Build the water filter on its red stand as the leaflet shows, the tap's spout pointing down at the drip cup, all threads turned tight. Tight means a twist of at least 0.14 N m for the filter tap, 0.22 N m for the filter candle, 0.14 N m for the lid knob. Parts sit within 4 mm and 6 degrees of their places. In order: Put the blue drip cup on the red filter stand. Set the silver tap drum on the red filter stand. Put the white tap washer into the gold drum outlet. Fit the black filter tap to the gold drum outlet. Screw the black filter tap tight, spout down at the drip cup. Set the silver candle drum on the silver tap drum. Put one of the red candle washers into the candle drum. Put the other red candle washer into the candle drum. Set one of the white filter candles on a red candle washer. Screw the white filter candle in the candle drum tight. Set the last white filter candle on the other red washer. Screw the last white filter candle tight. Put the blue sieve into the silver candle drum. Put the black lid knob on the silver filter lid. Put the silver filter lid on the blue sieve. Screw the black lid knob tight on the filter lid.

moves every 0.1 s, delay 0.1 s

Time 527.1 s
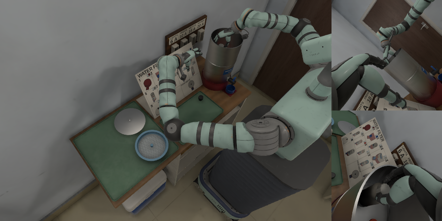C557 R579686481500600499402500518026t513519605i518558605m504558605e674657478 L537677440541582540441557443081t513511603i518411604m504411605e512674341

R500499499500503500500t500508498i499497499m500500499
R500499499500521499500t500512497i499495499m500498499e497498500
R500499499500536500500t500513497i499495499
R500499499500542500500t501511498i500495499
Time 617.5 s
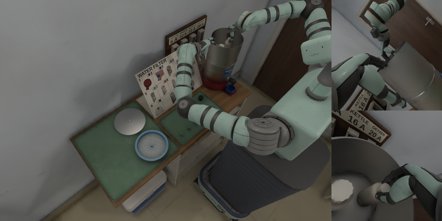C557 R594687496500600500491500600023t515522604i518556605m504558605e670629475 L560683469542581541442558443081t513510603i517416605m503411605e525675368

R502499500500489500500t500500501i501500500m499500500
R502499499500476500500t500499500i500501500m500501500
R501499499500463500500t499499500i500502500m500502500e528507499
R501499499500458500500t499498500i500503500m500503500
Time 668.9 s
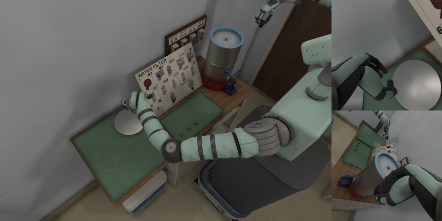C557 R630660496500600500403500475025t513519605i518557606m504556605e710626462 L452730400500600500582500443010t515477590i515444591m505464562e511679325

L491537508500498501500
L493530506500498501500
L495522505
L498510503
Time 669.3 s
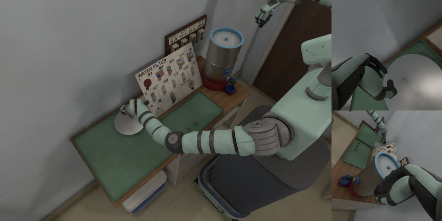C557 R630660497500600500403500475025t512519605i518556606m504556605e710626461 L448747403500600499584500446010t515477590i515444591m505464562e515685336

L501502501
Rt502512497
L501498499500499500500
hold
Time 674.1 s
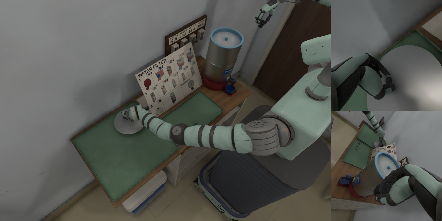C557 R630660497500600499403500475025t513519605i518557606m504556605e710626461 L448757404500600500584500446000t514470590i516455592m506464557e517688341

L501484499
L501491499m500500498
hold
hold
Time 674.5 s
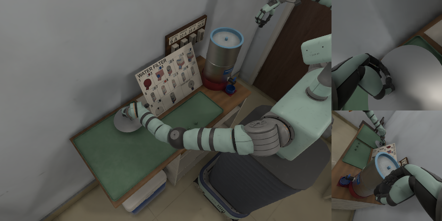C557 R630660496500600499403500475025t513519605i518557606m504556605e710626461 L448752404500600500584500446000t514470590i517455592m506464555e516687339

Lt502489494m500499498
L503491498
L507478496500501500500
L511465495500502500500
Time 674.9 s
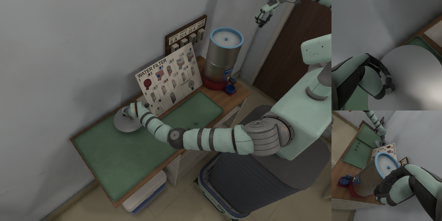C557 R630660497500600499403500475025t513519605i518557606m504556605e710626461 L449750404500600500584500446000t515470590i517455592m506463553e515686335

L514454494500503500500
L516449494500503500500e489479473
L517448494500503499500
L519448496500504499500
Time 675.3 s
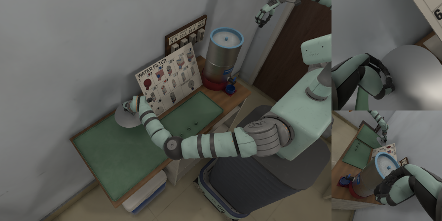C557 R630660496500600499403500475025t513519605i518557606m504556605e710626461 L455730401499600500582501442000t515470590i517455592m506463553e510678322

L521449498500505499500
L525451503500506499500
L530454508500506500500
L535459513500507500500
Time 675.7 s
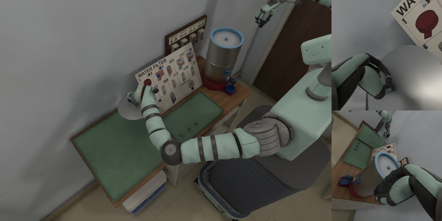C557 R630660496500600499403500475025t513519605i518557606m504556605e710626462 L465709402499600500577501436000t515470590i517455592m506463553e508669317

L538464518500508499500
L540469521500509499500
L541472523500509499500
L542474524500509499500
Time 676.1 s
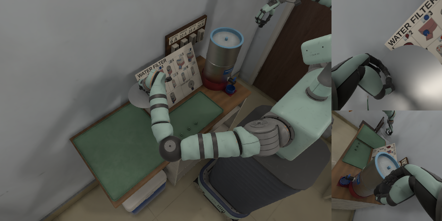C557 R630660496500600499403500475025t513519605i518557606m504556605e710626462 L481695410499600500569501427000t515470590i517455592m506463553e507664321

L542474525500509499500
L541474524500509500500
L541474523500509500500
L541474523500509499500
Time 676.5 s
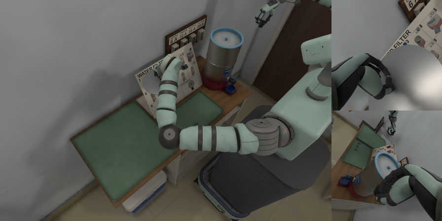C557 R630660497500600499403500475025t513519605i518557606m504556605e710626462 L499685422499600500558500419000t515470590i517455592m506463553e507660332

L541474524500509499500
L542476524500509500500
L542478524501509500500
L542479526501510500500
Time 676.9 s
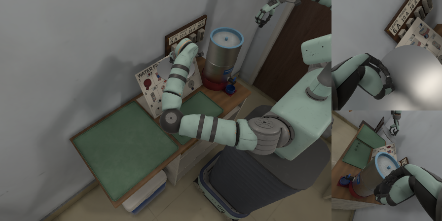C557 R631660497500600499403500475025t513519605i518557606m504556605e710626462 L518674433499600500546500411000t515470590i517455592m506463553e509654346

L541482527501510500500
L541486528501510500500
L542489528502510500500
L541492529502510500500
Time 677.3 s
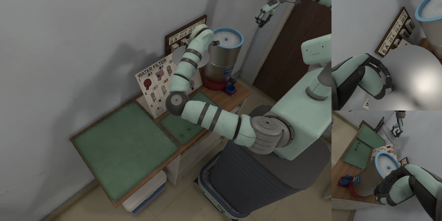C557 R631660497500600499403500475025t513519605i518557606m504556605e710626461 L536668447499600501532501405000t515470590i517455592m506463553e516650362

L541495531502510500500e524503535
L541497532503511501500
L540499532503511501500t503489494i502511492
L540500532503511501500
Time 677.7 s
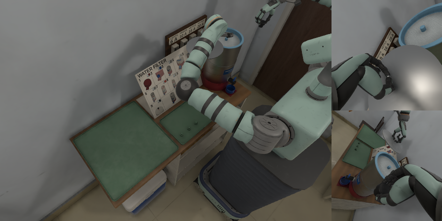C557 R631660497500600499403500475025t513519605i518557606m504556605e710626461 L554667462498600503516503401000t515470590i517455592m506463553e528650377

L540500532503511500500
L539501531503510500500
L538501531503509501500
L534502528503507501500
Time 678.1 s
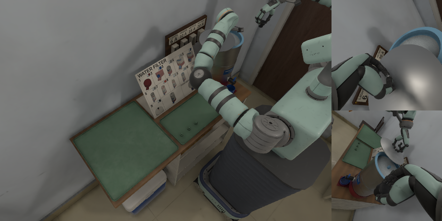C557 R631660497500600499403500475025t513519605i518557606m504556605e710626461 L572668477498600506500506400000t516470590i516455592m506463553e543649389

L530504524
Rt502512498i499492498m500495498 L523504519
L517503514
L510501508
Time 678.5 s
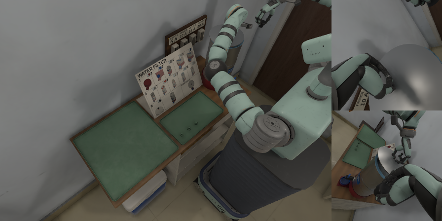C557 R631660497500600499403500475025t513519605i517557606m504556605e710626462 L585670488498600507496507400000t516470590i516455592m506463553e557648396

L503499502
hold
hold
hold
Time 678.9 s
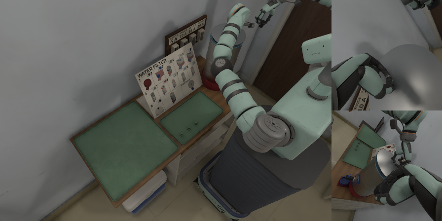C557 R631660497500600499403500475025t514519605i517557606m504556605e710626462 L586671490498600508496508400000t516470590i516455592m506463553e558647396

hold
hold
L499498498
hold
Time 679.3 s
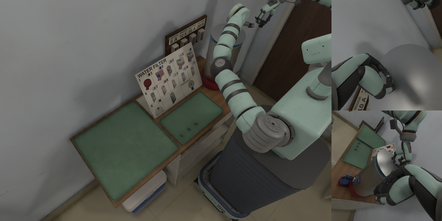C557 R631660497500600499403500475025t514519605i517557606m504556605e710626461 L586671490498600508496508400000t516470590i516455592m506463553e558647396

Rt500512498i500492498m500496499 L499498497
hold
L500498497500501500500t500489495
hold
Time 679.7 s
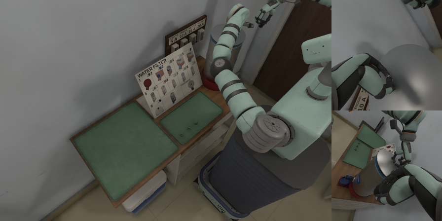C557 R631660497500600499403500475025t513519605i518556606m503556605e710626462 L586671489498600508495508400000t516470590i516455592m506463553e558648396

L499500498499500500500
L499502498498500501500
L499502498498500502500
L499502498
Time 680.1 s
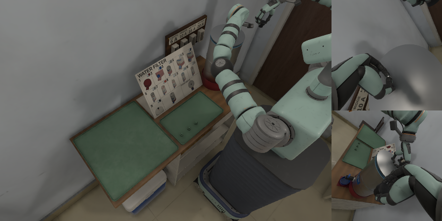C557 R631660497500600499403500475025t513519605i518556606m503556605e710626462 L586672490496600505495505400000t515470590i516455592m506463553e559647397

L500502497
L500502497
Rt499512497 L499502497
L500502498
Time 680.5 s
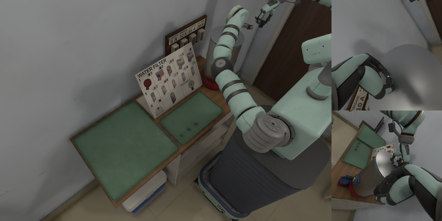C557 R631660497500600499403500475025t513519605i518556606m503556605e710626462 L586674489496600505495505400000t515470590i516455592m506463553e559649397

L500501498
hold
hold
Lt501494497i501506496
Lt501500500i500501500
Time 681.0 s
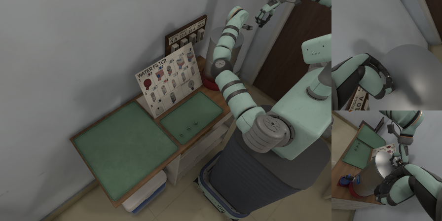C557 R631660497500600499403500475025t512519605i518556606m503556605e710626462 L586675489496600505495505400000t515471591i515454592m506463553e559649397

Lt500501500i500499500
Lt500502500i500498500
Rt502512497 Lt500502500i500498500
Lt500503500i500497500
Lt499508500i498490499m500501504
Lt498513500i498486499m500501506
Lt497516501i498482500m500501506
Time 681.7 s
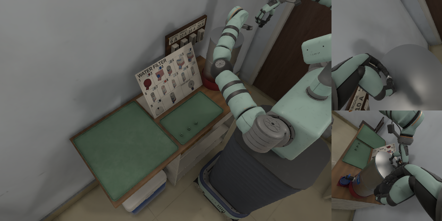C557 R631660497500600499403500475025t513519605i518556606m503556605e710626462 L586675489496600505495505400009t515476591i515447592m506463555e559649397

Lt498515505i498482504m500500505
Lt500515511i499482511m500500504
Lt500519512i499482512
Lt497524507i500484507
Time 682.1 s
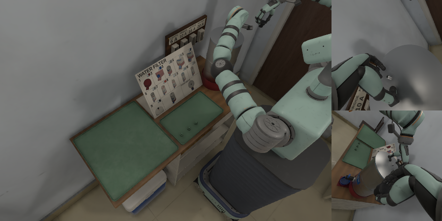C557 R631660497500600500403500475025t513519605i518556606m503556605e710626462 L586673489496600505495505400033t513490597i512424600m506464561e559648397

Lt500523502i501491502
Lt503518498i501496500
Lt505507498
Lt505502499
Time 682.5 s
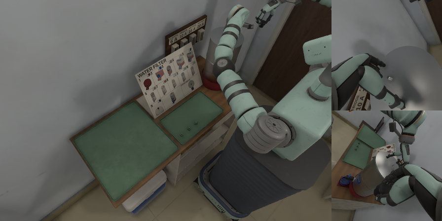C557 R631660497500600499403500475025t513519605i518556606m503556605e710626462 L586674489496600504495504400064t511514602i513411604m506464562e560648397

Lt504499500
Lt504497501
Lt501496501
Lt501496501
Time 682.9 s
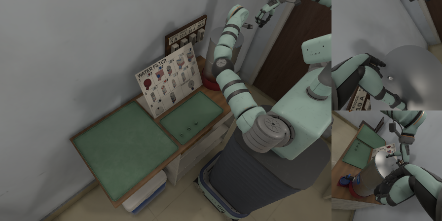C557 R631660496500600500403500475025t513519605i518556606m503556605e710626462 L586674489496600504495504400063t513513602i513411604m506464562e560648397

Lt504496501
Lt500496501
Lt504496502
L500502499t503495502
L500501499t504495502
L499495498
L497486497503502499500t504495502
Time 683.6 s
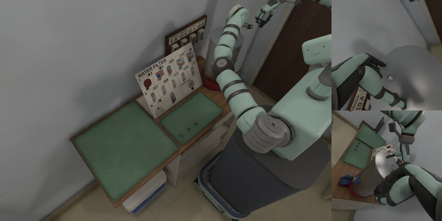C557 R631660496500600499403500475025t513519605i518556606m503556605e710626462 L586673489496600504495504400061t513511602i513412604m506464562e560648397

L494485494505506498500t502496501
L489493489507510496500t501501501
R493498496501498500500 L485500485509512495500t500503500
R481498494501495500500 L484503485509513494500
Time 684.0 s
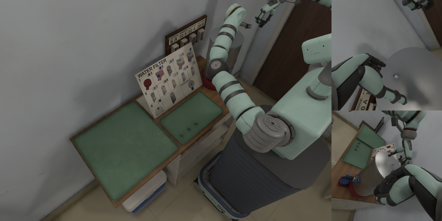C557 R631660497500600500403500475025t513519605i518556606m503556605e709626462 L582670487501599513484512402057t516508604i513412604m506464562e548653392

R470498493500491500500 L484504486509514494500t497502500
R461499492500488500500 L484504487509514495500
R455499491500487500500e460498518 L484505487509513495500
R454499491500486500500t501514497i500491497m501495498e456498516 L485506487509513495500t498501500
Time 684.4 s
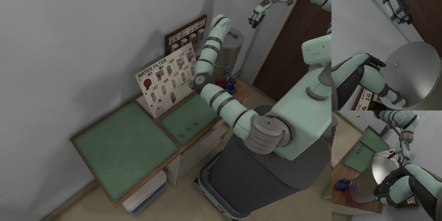C557 R616660494500600500408500461025t513519605i518556606m503556605e695625469 L576671482512596525466528410059t515509604i513412604m506464562e538664385

R455499491501486500500t501515497i500490497m501494498e455504515 L484508487509514495500t496503499
R457499491501487501500t501516496e456508513 L484505487509514494500t498501500
R463501491500490501500i499490497e462512510 L485504487509514495500
R471503492500494500500e469514507 L486504486509513495500
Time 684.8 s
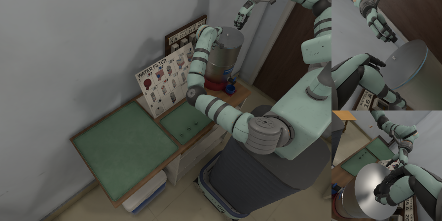C557 R596660491500600500418500443024t513519605i518556605m504556605e676628475 L569674477526590534452543424061t512511603i513412604m506464562e534674378

R478505494e475512505 L486504487509513495500
R484506495501499501500e483513504 L486505487509513495500
R490503496t501512498i499493498m500496498e489511503 L490503490506510496500
R496501498 L495501495503505498500
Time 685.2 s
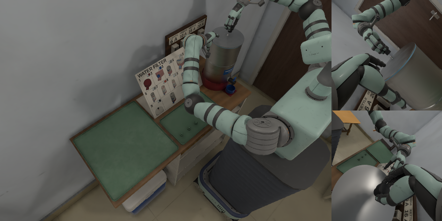C557 R587663489500600500421500439024t513519605i518556605m504556605e669633476 L563676472540583540442556441060t512511603i513412604m506464562e534681375

hold
hold
hold
R501500498499501499500 L501502498500500501500
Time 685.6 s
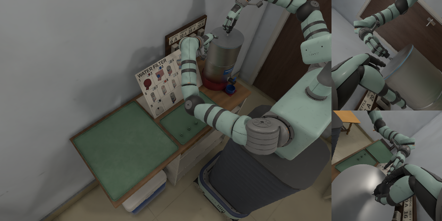C557 R586663489499600500421500439025t513518605i517556605m504556605e669633476 L563677471542582540441558443060t512511603i513412604m506464562e534681375

R501502498498500498500e495505501 L501506498
R500503498e494509502 L501506498
R500502498e496508502 L501506498
R500502498 L500505498
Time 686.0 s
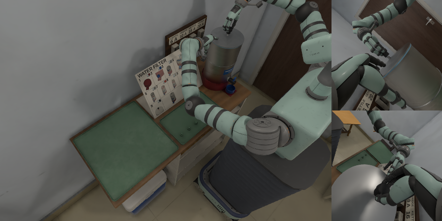C557 R587665489501600498421500439025t513518605i517556605m504556605e668636477 L563680471541582540441557443060t512511603i513412604m506464562e535683374

R500502498 L500502498
R500502498 L500502498
R500502498 L500501498
L500501498
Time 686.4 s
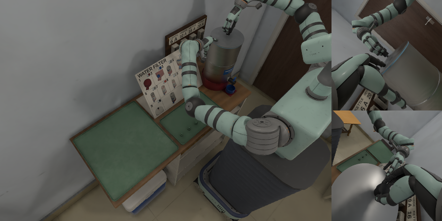C557 R587666488501600498421500439025t513518605i517556605m504556605e668636477 L563681471541582540441557443061t512511603i513411604m506464562e535683374

hold
Rm500496499
hold
R500498498500503500500
R500498498500518500500 Li500502501
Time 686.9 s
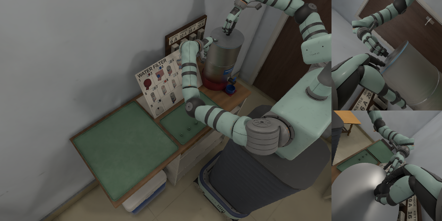C557 R587667488501600498420500440025t513519605i517556605m504556605e669636477 L563682471541582540441557443061t512511603i513410603m506464562e535684374

R500498499500534500500
R500498499500540500500
R500498499500541500500t502514497i500492498
R500498499500541501500t503515496i500491497m500495498
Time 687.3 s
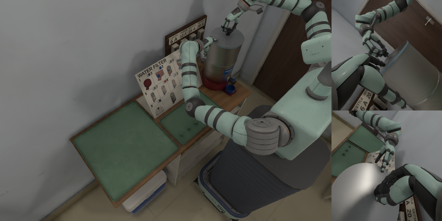C557 R586667489501600498401501485025t512519605i517556605m504556605e679632475 L563682471541582540441557443061t512511603i513410603m506464562e535684374

R500499499500541501500t503517496i500490497m500494498 Li500503501
R500499499500541500500
R500498499500541500500t502516496
R499498499500542500500e487480495
